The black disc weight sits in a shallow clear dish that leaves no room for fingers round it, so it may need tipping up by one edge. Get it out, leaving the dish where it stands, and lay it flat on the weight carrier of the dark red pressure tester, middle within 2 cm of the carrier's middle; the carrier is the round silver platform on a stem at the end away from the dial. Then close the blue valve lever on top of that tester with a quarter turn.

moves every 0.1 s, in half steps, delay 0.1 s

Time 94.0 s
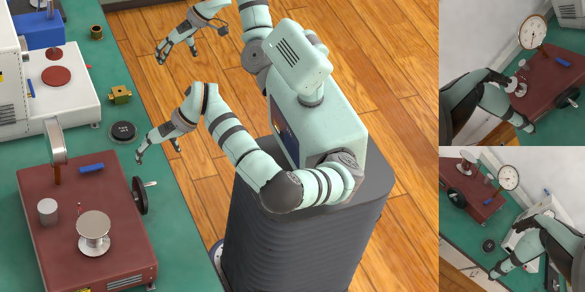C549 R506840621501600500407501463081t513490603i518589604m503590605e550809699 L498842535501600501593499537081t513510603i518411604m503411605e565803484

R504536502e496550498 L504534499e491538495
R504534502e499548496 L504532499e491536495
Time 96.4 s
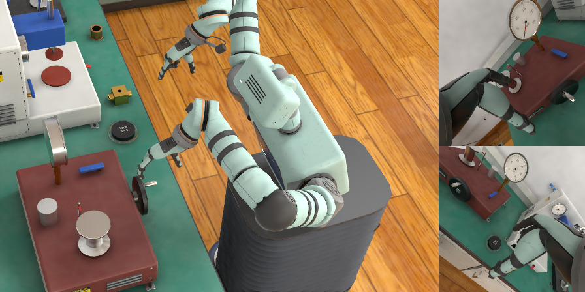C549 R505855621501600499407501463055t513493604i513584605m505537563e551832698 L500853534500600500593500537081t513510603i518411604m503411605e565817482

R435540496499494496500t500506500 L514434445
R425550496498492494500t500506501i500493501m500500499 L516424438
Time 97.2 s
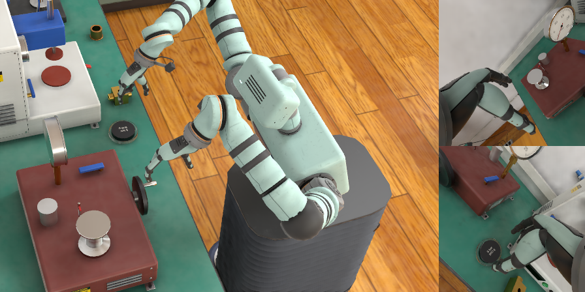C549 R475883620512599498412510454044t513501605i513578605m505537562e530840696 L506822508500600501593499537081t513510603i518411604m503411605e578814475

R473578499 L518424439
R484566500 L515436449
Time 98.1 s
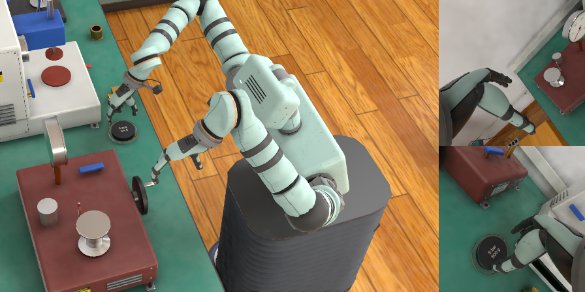C549 R469903620511599498412509454045t513500605i513578605m505537563e523847696 L509805494500600500593500537081t513510603i518411604m503411605e581810478

R503496500 L504498499
R503494500 L506496498
hold
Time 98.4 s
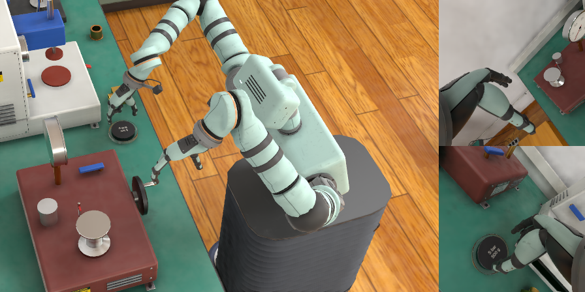C549 R469903620511599498412509454045t513500605i513578605m505537563e523847696 L509805494500600500593500537081t513510603i518411604m503411605e581810478

hold
R503496500
hold
R503504500
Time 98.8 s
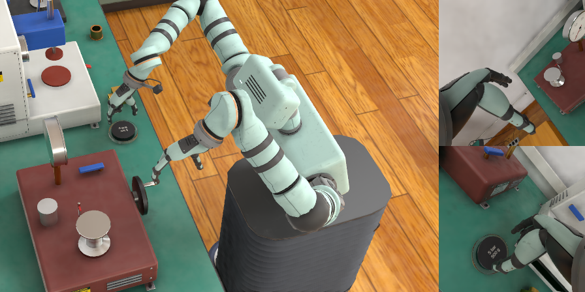C549 R469902620511599498412509454045t513500605i513578605m505537563e523847696 L510805494500600500593500537081t513510603i518411604m503411605e581810478

R503524500
R503540500
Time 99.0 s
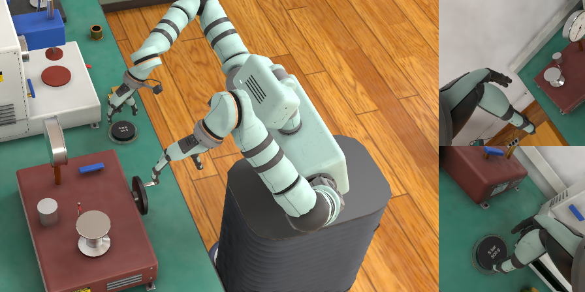C549 R469903620511599498412509454045t513500605i513578605m505537563e523847696 L510805494500600500593500537081t513510603i518411604m503411605e581810478

R502544499
R502538499
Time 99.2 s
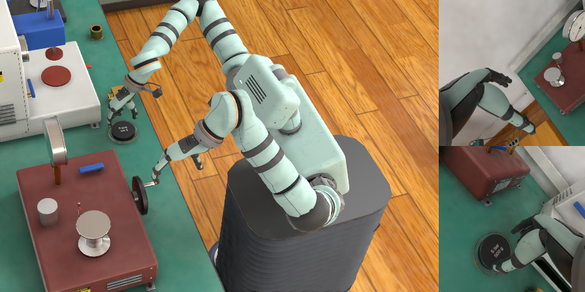C549 R469908620511599498412509454045t513500605i513578605m505537563e522849696 L510805494500600500593500537081t513510603i518411604m503411605e581810478

R503526500 L503496500
R504514502
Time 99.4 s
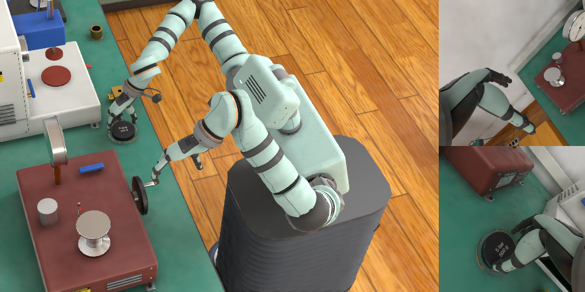C549 R469912620511599498412509454045t513500605i513578605m505537563e520851696 L510805494500600500593500537081t513510603i518411604m503411605e581810478

R504508502
R504504502
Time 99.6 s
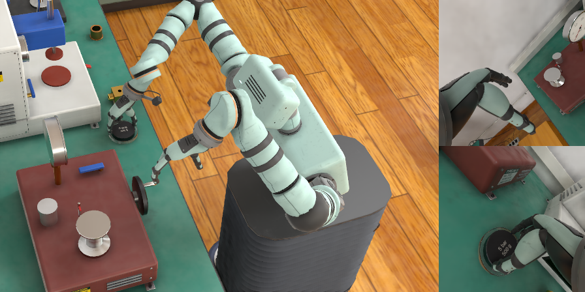C549 R469914620511599498412509454045t513500605i513578605m505537563e520852696 L510805494500600500593500537081t513510603i518411604m503411605e581810479

Rt500501500
hold
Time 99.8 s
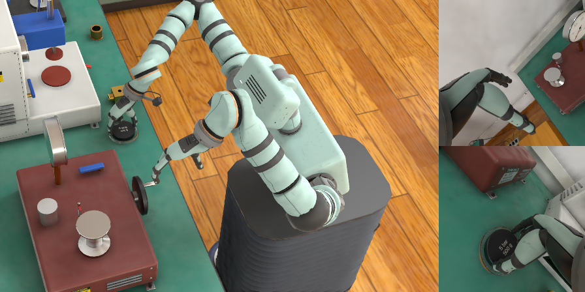C549 R469915620510599498412508454045t513500605i513578605m505537563e520852696 L510804494500600500593500537081t513510603i518411604m503411605e581810479

hold
Rt500503500i500495500
Rt500505500i500494500
Ri500499500
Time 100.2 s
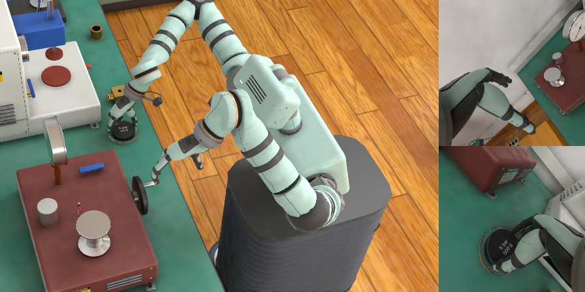C549 R469915620510599498412508454044t513501604i513578605m505537563e520852696 L510805494500600500593500537081t513510603i518411604m503411605e581810478

Rt500505500
Rt500505500
hold
Rt500504500
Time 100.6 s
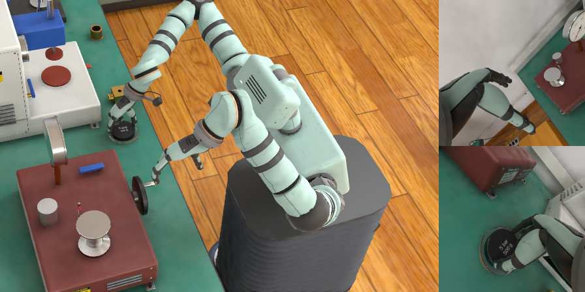C549 R469915620510599498412508454041t513504604i513579605m505537563e520852696 L510805494500600500593500537081t513510603i518411604m503411605e581810479

Rt500504500
Rt500506500i500491501m500500499
Rt501516499i501481500m500500497
Rt501525497i501472498
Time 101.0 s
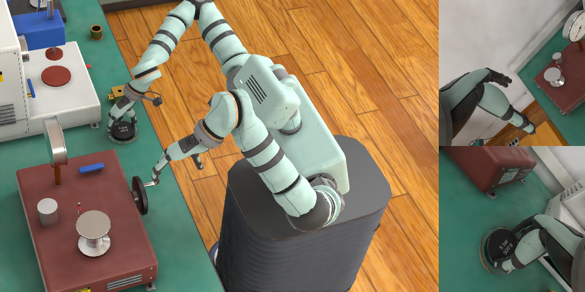C549 R469915620510599498412508454040t513505604i513578605m505537563e520852696 L510805494500600500593500537081t513510603i518411604m503411605e581810479

Rt501525497i501472498m501500497
Ri502472498m501500497
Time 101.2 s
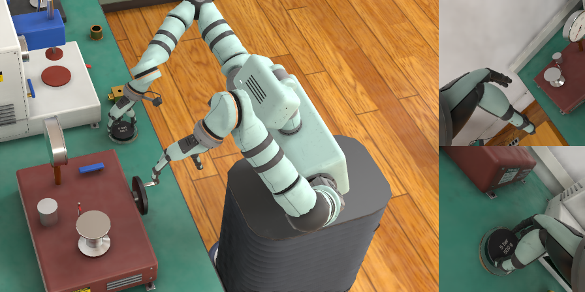C549 R469915620510599498412508454038t513506604i513577605m505537560e520852696 L510805494500600500593500537081t513510603i518411604m503411605e581810478

hold
Rm500500497
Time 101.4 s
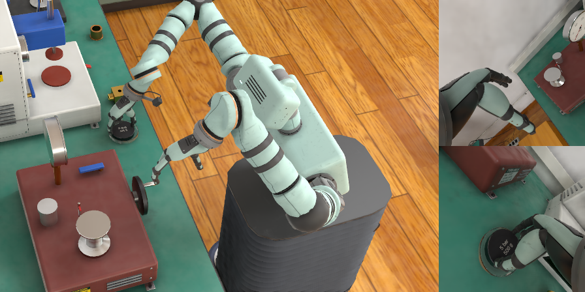C549 R469915620510599498412508454038t512506605i512576605m506537559e520852696 L510805494500600500593500537081t513510603i518411604m503411605e581810479

hold
R503502500 L503498500
Rm500500498
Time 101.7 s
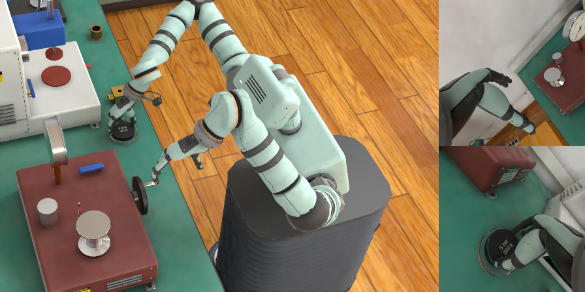C549 R469915620510599498412508454038t513506605i513576605m506537556e520852696 L510805494500600500593500537081t513510603i518411604m503411605e581810479

R504500502498500501500
R505498503495500507500
R508494504491500515500t502526496m500501498
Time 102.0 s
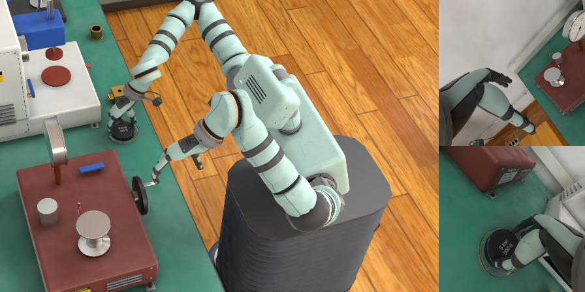C549 R469915620510599498411508454038t513506605i513576605m506537555e520852696 L510805494500600500593500537081t513510603i518411604m503411605e581810478

R511492507488500523500
R511490507486500527500
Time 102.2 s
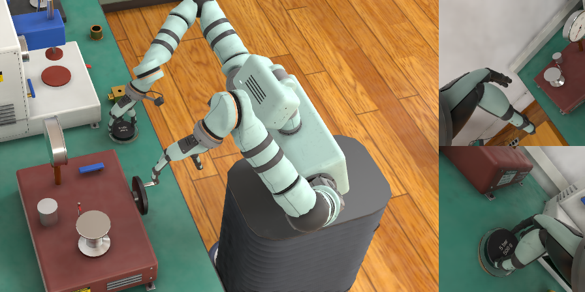C549 R469914620505600495411502454039t512505605i514575606m506537554e523848696 L510805494500600500593500537081t513510603i518411604m503411605e581810478

R508488504486498530500
R503488497484498528500
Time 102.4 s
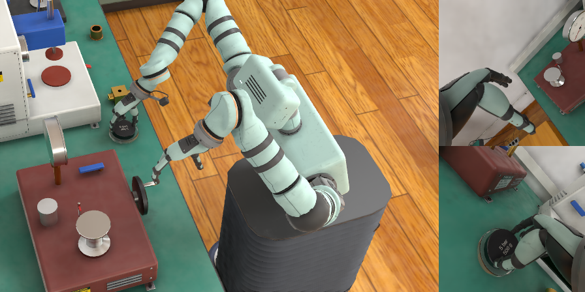C549 R470913621495599490411491454039t513505605i514575606m506538553e527843696 L510805494500600500593500537081t513510603i518411604m503411605e581810478

R494490492488500523500
R483492488491500518500
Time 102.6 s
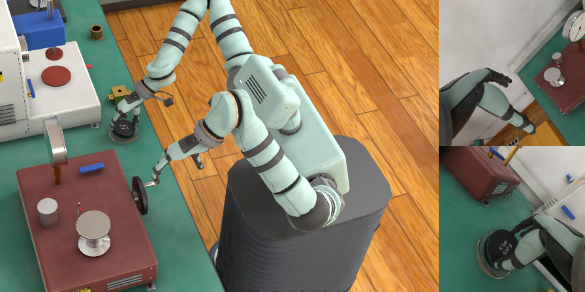C549 R470912621485598484413479455039t512505605i514574606m506538553e529840696 L510805494500600500593500537081t513510603i518411604m503411605e581810478

R476494486493500511500
R474496487500500503500
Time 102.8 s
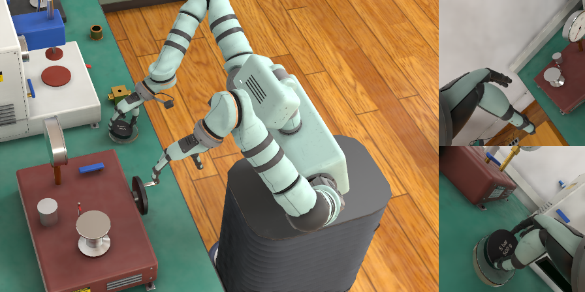C549 R468912619478596481415472455039t512504605i514574606m506538553e528842696 L510805494500600500593500537081t513510603i518411604m503411605e581810479

R481498492507500489500
R488498494512500477500t503527496i500476497
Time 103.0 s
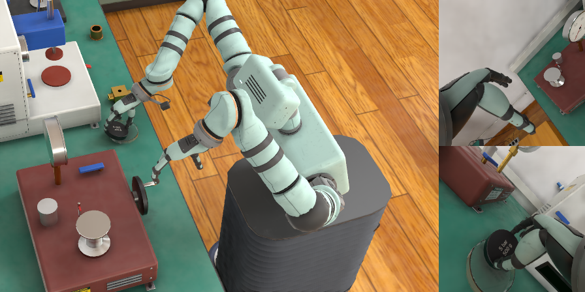C549 R464912618478596481415471456039t512504605i514574606m506538553e526845696 L510805494500600500593500537081t513510603i518411604m503411605e581810478

R491498495516500472500
R492500493516500469500t502527496i502475497
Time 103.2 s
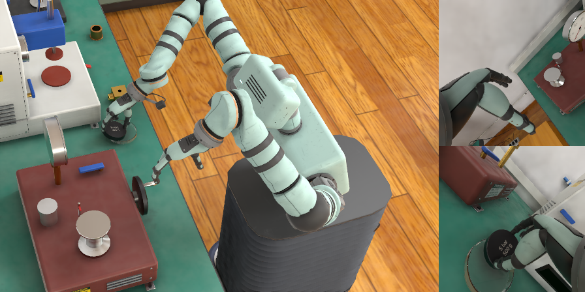C549 R463912617486598485413481455039t512504605i513574606m506538553e523848696 L510805494500600500593500537081t513510603i518411604m503411605e581810478

R493500495516500469500
R496500495514500473500
